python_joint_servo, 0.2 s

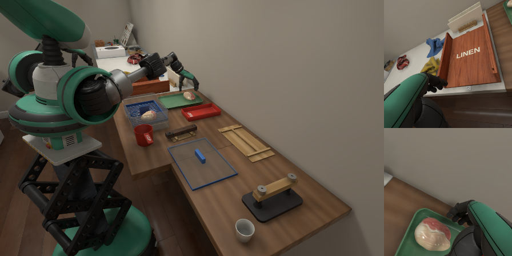R joints 107 2 -119 40 -98 72 -97, 716 -112 70, -1 1 -100, 75 -66 -1, 81, tips 15 -1 124, 21 95 125, 4 94 125, -12 94 121, -27 96 106. L joints -12 62 60 135 80 -100 20, 346 392 202, 0 0 -100, -100 0 0, 96, tips 15 12 123, 21 -106 124, 4 -106 125, -13 -107 122, -28 -104 102. Torso joints 239. Base. Camera -291 -859 560, 69 49 -53, 58 -81 0
right.servo_j([1.867, 0.040, -2.082, 0.689, -1.713, 1.252, -1.701])
right.gripper.move(0.081)
right.move_thumb(0.015, -0.001, 0.124)
right.move_index(0.021, 0.095, 0.125)
right.move_middle(0.004, 0.094, 0.125)
right.move_ring(-0.012, 0.094, 0.121)
right.move_little(-0.027, 0.096, 0.106)
left.servo_j([-0.216, 1.088, 1.050, 2.356, 1.390, -1.754, 0.354])
left.gripper.move(0.096)
left.move_thumb(0.015, 0.012, 0.123)
left.move_index(0.021, -0.106, 0.124)
left.move_middle(0.004, -0.106, 0.125)
left.move_ring(-0.013, -0.107, 0.122)
left.move_little(-0.028, -0.104, 0.102)
torso.move(0.239)
base.move(0.000, 0.000, 0.000)

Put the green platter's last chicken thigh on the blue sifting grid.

right.servo_j([1.801, 0.004, -2.101, 0.621, -1.737, 1.212, -1.684])
right.gripper.move(0.076)
right.move_thumb(0.015, 0.004, 0.125)
right.move_index(0.021, 0.092, 0.125)
right.move_middle(0.004, 0.093, 0.125)
right.move_ring(-0.012, 0.093, 0.121)
right.move_little(-0.027, 0.094, 0.107)
left.servo_j([-0.215, 1.087, 1.052, 2.357, 1.391, -1.755, 0.355])
